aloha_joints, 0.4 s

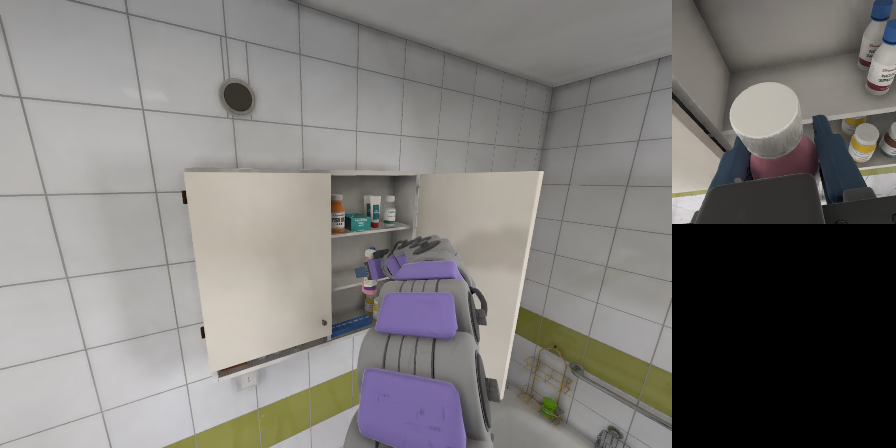R joints 74 3 -8 20 -107 -21 109, 464 -418 853, 86 -23 -46, -25 -97 1, 47. Torso joints 332. Base. Camera 42 76 1131, 74 -65 -20, -66 -75 0
[1.297, 0.044, -0.140, 0.347, -1.862, -0.361, 1.897, 0.50, 0.332, 0.000, 0.000, 0.000]

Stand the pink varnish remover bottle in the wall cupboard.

[1.291, 0.096, -0.199, 0.284, -1.840, -0.332, 2.054, 0.34, 0.332, 0.000, 0.000, 0.000]
